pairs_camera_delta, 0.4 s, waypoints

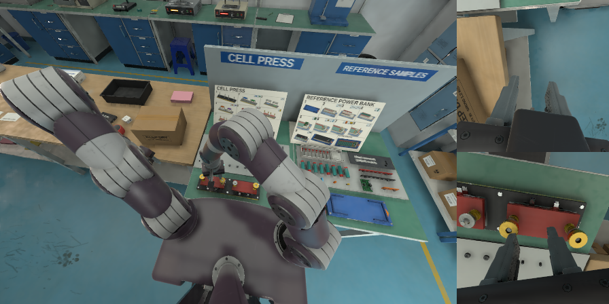R -66 122 749, 0 53 85, -99 14 -8, 39. L -349 68 721, 12 41 91, -39 86 -33, 39. Base. Camera 1639, 0 -53 -85

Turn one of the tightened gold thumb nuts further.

R: position x=-16 y=-2 z=+2 rotation rx=-0.1 ry=-27.1 rz=-44.0 | L: position x=+0 y=+0 z=+0 | base forward=+0 left=+0 turn_left=+0.0
